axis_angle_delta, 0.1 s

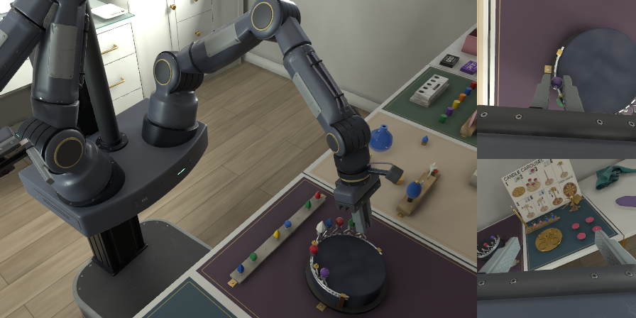R 202 -353 300, 92 -19 -36, -29 -92 -27, 110. L 670 134 100, 37 -4 -93, -10 -99 0, 17. Base. Camera 804 -520 809, -45 61 -65, 80 60 0

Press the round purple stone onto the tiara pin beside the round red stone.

right rotation: -0.05 -1.00 -0.07 0.1
left position: -0.1 0.0 -0.9; rotation: -0.97 -0.24 -0.07 0.1; gripper: 0.0
base: 0.0 0.0 0.0
